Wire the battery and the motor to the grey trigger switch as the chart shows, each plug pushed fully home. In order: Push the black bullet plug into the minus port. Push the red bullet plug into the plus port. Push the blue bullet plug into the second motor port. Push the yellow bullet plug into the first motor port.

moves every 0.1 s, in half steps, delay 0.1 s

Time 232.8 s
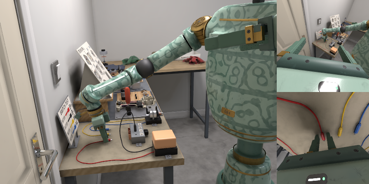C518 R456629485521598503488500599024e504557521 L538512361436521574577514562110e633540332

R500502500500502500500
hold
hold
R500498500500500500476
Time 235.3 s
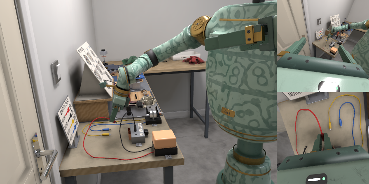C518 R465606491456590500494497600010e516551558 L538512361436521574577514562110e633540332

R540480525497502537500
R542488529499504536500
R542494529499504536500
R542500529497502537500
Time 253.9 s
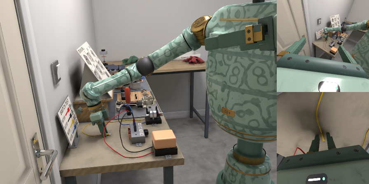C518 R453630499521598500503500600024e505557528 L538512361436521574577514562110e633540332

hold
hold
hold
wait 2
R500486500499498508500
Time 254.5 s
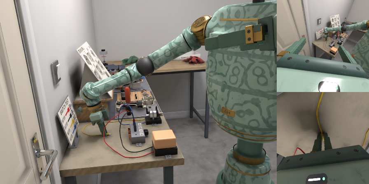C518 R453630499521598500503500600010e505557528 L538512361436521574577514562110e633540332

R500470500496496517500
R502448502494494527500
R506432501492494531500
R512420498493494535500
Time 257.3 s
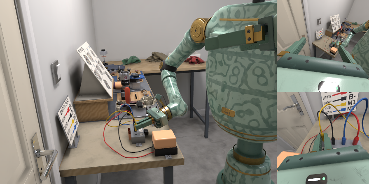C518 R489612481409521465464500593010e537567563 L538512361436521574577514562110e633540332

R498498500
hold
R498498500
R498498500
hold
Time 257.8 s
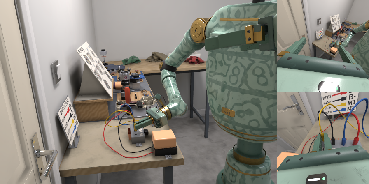C518 R489612481409521465465500593010e537567563 L538512361436521574577514562110e633540332

hold
hold
R500504500500500502500
R500510500
R502514500
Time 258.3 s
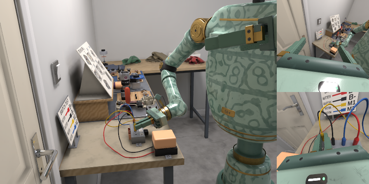C518 R488613480408520465465500593010e537567563 L538512361436521574577514562110e633540332

R502514500
R502514500
R502514500
R500516500502500498500
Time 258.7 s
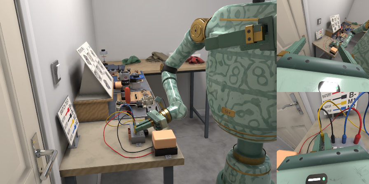C518 R489615480408520465465500593010e537569562 L538512361436521574577514562110e633540332

R500520502501500496500
R500522502501500494500
R500524502
R500520502
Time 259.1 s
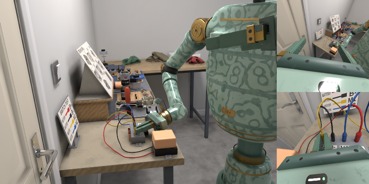C518 R489617480408520465465500594010e538569562 L539512361436521574577514562110e633540332

hold
hold
hold
R500512500
R498506500501500496500
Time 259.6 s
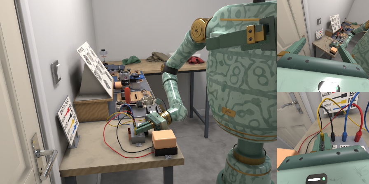C518 R489617480408520465465500594010e538570561 L539512361436521574577514562110e633540332

R498500500500500498500
R498498500498500500500
R498496500
hold
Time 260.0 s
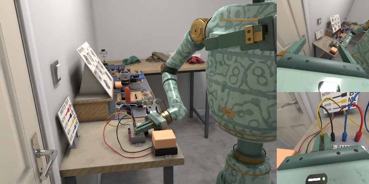C518 R489617480408520465465500594010e538570562 L538512361436521574577514562110e633540332

hold
R500500500500500500500
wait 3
R500500500500500500510
R500500500500500500508
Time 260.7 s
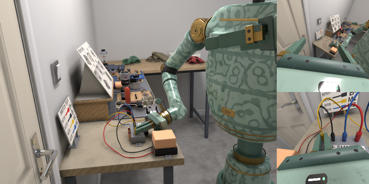C518 R489617480408520465465500594012e538570562 L538512361436521574577514562110e633540332

hold
hold
R506496503
R515492508502500498500
R526486511501500496500
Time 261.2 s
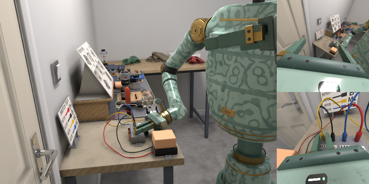C518 R489617480408520465465500594018e538569562 L538512361436521574577514562110e633540332

R532480514501500496500
R534472516503500495540
R534466514503500494540
R530462512501500494538
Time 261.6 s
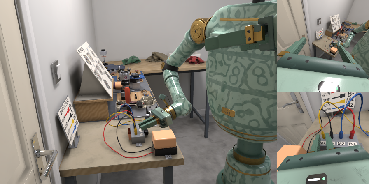C518 R495613483409524466464500593022e540567566 L538512361436521574577514562110e633540332

R523460509501500494500
R517460506503500494500
R511468505503500495500
R506478503501500496500
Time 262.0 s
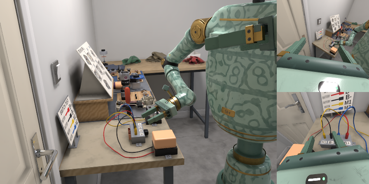C518 R501605485411529466464500593060e540562570 L538512361436521574577514562110e633540332

R502488502
hold
hold
hold
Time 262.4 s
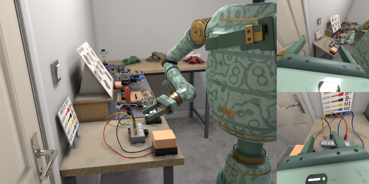C518 R501602485411531466464500593060e539560571 L538512361436521574577514562110e633540332

hold
hold
R502502500
hold
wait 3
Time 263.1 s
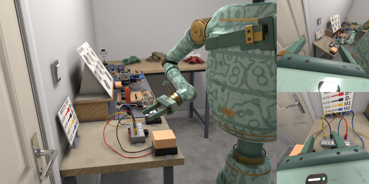C518 R502602485411531466464500593060e540561571 L538512361436521574577514562110e633540332

hold
hold
hold
hold
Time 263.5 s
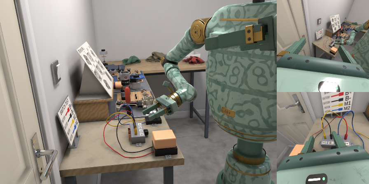C518 R502602485411531466464500593060e540561571 L538512361436521574577514562110e633540332

hold
hold
hold
hold
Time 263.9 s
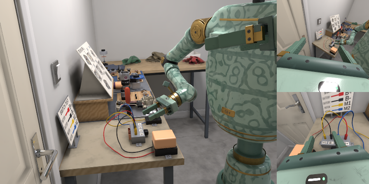C518 R502602485411531466464500593060e540561571 L538512361436521574577514562110e633540332

done
